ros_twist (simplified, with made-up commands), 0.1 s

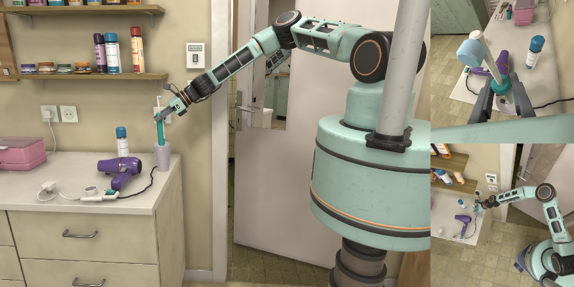R 745 157 204, 51 66 -54, 79 -61 0, 25. Camera -81 841 456, 58 -75 -31, -79 -61 0

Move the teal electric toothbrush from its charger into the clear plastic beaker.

twist: {linear: {x: 0.002, y: 0.003, z: -0.173}, angular: {x: 0.00, y: 0.00, z: 0.00}}
gripper: {position: 0.000}
